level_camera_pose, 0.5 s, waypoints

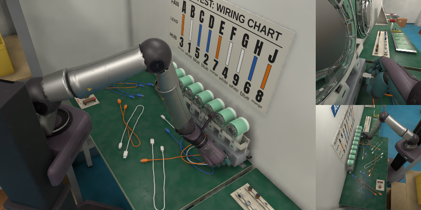R 281 881 684, 52 80 29, 47 1 -88, 4, tips 16 33 106, 18 60 108, 7 45 63, -10 43 55, -22 42 51. Base. Camera 901, 1 66 75, 100 -1 0
R570720421552580529547501412004t500500500i500500500m500500500r500500500l500500500 B500500500

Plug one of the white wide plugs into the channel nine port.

R572720422553580529548501412000t503514492i504483489
